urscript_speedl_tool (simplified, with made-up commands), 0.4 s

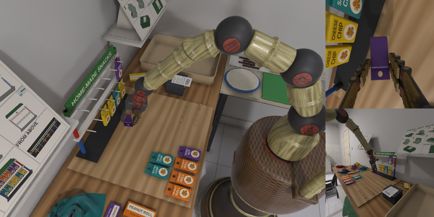R -149 944 733, -32 94 11, 95 31 11, 45. Base. Camera 1832, 2 76 65, 100 -2 0

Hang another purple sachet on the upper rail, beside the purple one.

speedl(in_tool([0.009, 0.007, -0.003, 0.18, 0.03, 0.38]), a=5)
rq_move(171)
set_base([0.000, 0.000, 0.000])
